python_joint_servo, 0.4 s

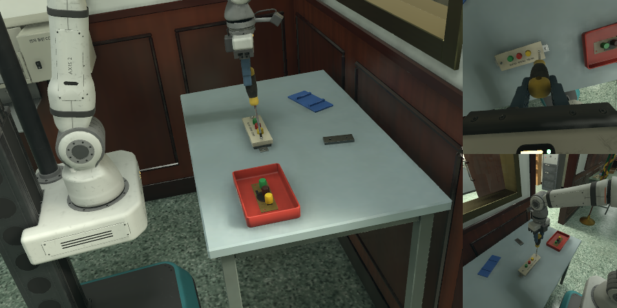R joints 1 6 104 0 69 -164, 502 -5 966, 1 0 -100, -28 -96 0, 31. Torso joints 320. Base. Camera 240 -1089 1414, 15 84 -51, 96 -24 -12
arm.servo_j([0.013, 0.109, 1.819, 0.000, 1.207, -2.870])
arm.gripper.move(0.031)
torso.move(0.320)
base.move(0.000, 0.000, 0.000)

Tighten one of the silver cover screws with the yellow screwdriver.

arm.servo_j([0.021, 0.145, 1.781, 0.000, 1.208, -2.877])
arm.gripper.move(0.022)
